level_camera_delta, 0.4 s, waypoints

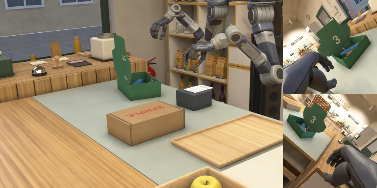R 95 325 2357, -25 94 -23, -69 -34 -64, 26, tips 15 27 124, 21 67 125, 4 67 126, -12 68 121, -27 70 109. L 218 370 1704, -43 90 5, 89 44 -11, 27, tips 15 -26 124, 23 -68 125, 6 -68 125, -10 -40 65, -21 -39 59. Base. Camera 1338, -1 28 96, 100 5 0

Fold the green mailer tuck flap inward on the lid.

R500500500t500500499i500501500l500501500 L500500500500500500518t500514502i500483503m500490502r499502512l501502505 B500500500
